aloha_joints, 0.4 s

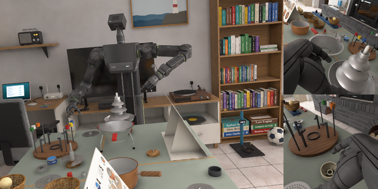R joints -15 29 0 110 18 -38 72, 483 -282 873, 47 54 -70, 75 -66 -1, 50, tips 13 -3 104, 13 82 105, 5 37 63, -8 34 56, -18 33 50. L joints 40 87 -65 124 109 -13 24, 425 213 1037, -4 -78 -62, -100 5 0, 38, tips 13 -5 105, 12 -74 106, 5 -36 62, -8 -34 55, -18 -33 50. Torso joints 806. Base. Camera 2134 488 1348, -97 -16 -20, -15 99 -8
[0.692, 1.518, -1.133, 2.172, 1.907, -0.233, 0.427, 0.47, 0.013, -0.005, 0.105, 0.012, -0.074, 0.106, 0.005, -0.036, 0.062, -0.008, -0.034, 0.055, -0.018, -0.033, 0.050, -0.253, 0.504, -0.007, 1.925, 0.313, -0.662, 1.259, 0.62, 0.013, -0.003, 0.104, 0.013, 0.082, 0.105, 0.005, 0.037, 0.063, -0.008, 0.034, 0.056, -0.018, 0.033, 0.050, 0.806, 0.000, 0.000, 0.000]

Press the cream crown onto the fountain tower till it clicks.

[0.680, 1.531, -1.109, 2.155, 2.110, -0.274, 0.219, 0.47, 0.013, -0.005, 0.105, 0.012, -0.073, 0.106, 0.005, -0.036, 0.062, -0.008, -0.034, 0.055, -0.018, -0.033, 0.050, -0.181, 0.285, 0.092, 1.726, 0.039, -0.621, 1.320, 0.62, 0.013, -0.004, 0.105, 0.013, 0.081, 0.105, 0.005, 0.037, 0.063, -0.009, 0.034, 0.056, -0.018, 0.033, 0.050, 0.806, 0.000, 0.000, 0.000]
